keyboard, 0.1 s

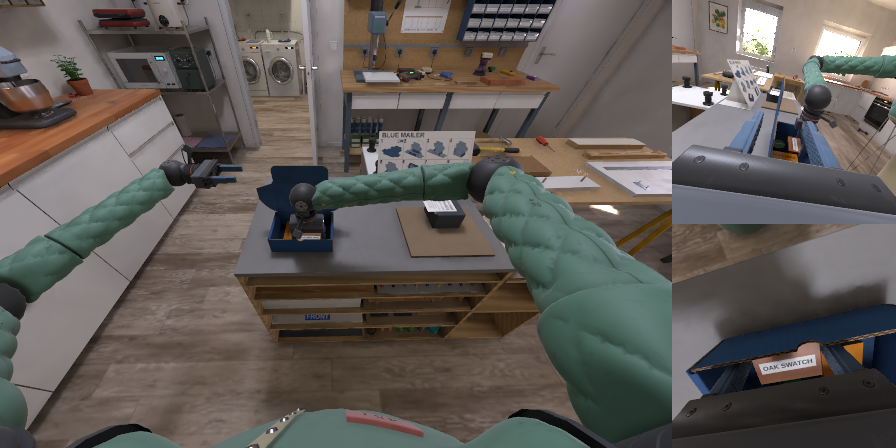R -95 637 537, 0 100 0, -100 0 0, 89. L -340 423 658, 100 0 -1, -1 0 -100, 56. Base. Camera 1429, 0 71 70, 100 0 0

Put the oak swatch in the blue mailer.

R> d1 f3 z10
